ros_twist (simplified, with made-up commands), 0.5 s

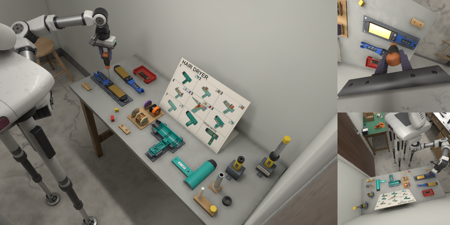R 671 -32 218, 0 0 -100, -29 96 0, 31. Base. Camera -140 -793 1021, 60 27 -75, 48 -87 7

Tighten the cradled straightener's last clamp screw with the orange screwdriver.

twist: {linear: {x: 0.002, y: -0.003, z: -0.001}, angular: {x: 0.00, y: 0.00, z: 2.14}}
gripper: {position: 0.021}
cmd_vel: {linear: {x: 0.000, y: 0.000}, angular: {z: 0.000}}
